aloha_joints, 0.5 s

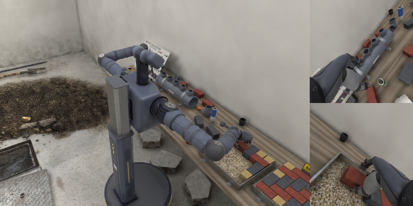R joints 74 90 -94 113 43 -31 51, 511 -438 833, 22 0 -98, 98 -1 22, 59, tips 15 9 124, 24 82 126, 7 83 126, -10 41 59, -21 40 54. L joints 76 98 -58 124 99 -67 5, 409 380 1009, 0 0 -100, -93 38 0, 54, tips 15 -13 125, 24 -81 126, 6 -81 125, -10 -40 66, -22 -39 59. Torso joints 605. Base. Camera -567 -1032 1875, 47 68 -56, 83 -55 2
[1.331, 1.714, -1.012, 2.156, 1.725, -1.172, 0.093, 0.56, 0.015, -0.013, 0.125, 0.024, -0.081, 0.126, 0.006, -0.081, 0.125, -0.010, -0.040, 0.066, -0.022, -0.039, 0.059, 1.290, 1.568, -1.633, 1.971, 0.752, -0.540, 0.897, 0.61, 0.015, 0.009, 0.124, 0.024, 0.082, 0.126, 0.007, 0.083, 0.126, -0.010, 0.041, 0.059, -0.021, 0.040, 0.054, 0.605, 0.000, 0.000, 0.000]

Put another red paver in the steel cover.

[1.332, 1.715, -1.012, 2.156, 1.725, -1.172, 0.093, 0.56, 0.015, -0.013, 0.125, 0.024, -0.081, 0.126, 0.007, -0.082, 0.125, -0.010, -0.040, 0.066, -0.022, -0.040, 0.058, 1.279, 1.509, -1.625, 1.905, 0.665, -0.488, 0.969, 0.55, 0.016, 0.014, 0.124, 0.024, 0.081, 0.126, 0.007, 0.081, 0.126, -0.010, 0.040, 0.066, -0.021, 0.039, 0.059, 0.605, 0.000, 0.000, 0.000]
